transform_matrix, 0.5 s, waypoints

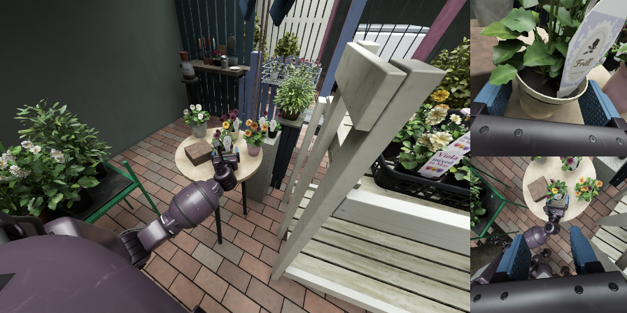R 628 182 1250, 26 49 -83, 77 -63 -13, 53. L 719 336 782, 84 52 -14, 54 -84 10, 89. Camera 271 40 1240, 65 36 -67, 48 -88 0
right matrix: 0.585 0.768 0.260 0.628 0.602 -0.627 0.494 0.182 0.543 -0.133 -0.829 1.250; gripper: 0.053
left matrix: 0.068 0.536 0.842 0.719 0.158 -0.839 0.521 0.336 0.985 0.098 -0.142 0.782; gripper: 0.089

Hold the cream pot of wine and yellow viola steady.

right matrix: 0.585 0.768 0.260 0.628 0.602 -0.627 0.494 0.182 0.543 -0.132 -0.829 1.250
left matrix: 0.064 0.532 0.845 0.720 0.162 -0.841 0.517 0.337 0.985 0.104 -0.140 0.782; gripper: 0.080
